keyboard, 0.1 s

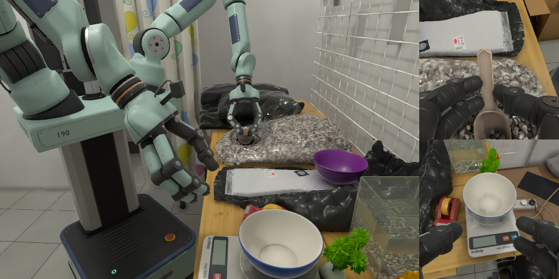R -25 249 422, 62 77 -18, -29 0 -96, 70, tips 0 -47 177, 15 45 178, -15 45 178. L 115 366 927, -4 78 -62, -99 3 11, 10, tips 0 16 176, 15 -17 177, -15 -17 178. Camera 465, -2 39 92, 100 5 0

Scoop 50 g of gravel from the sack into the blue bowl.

L> f1 s1 i2 x10
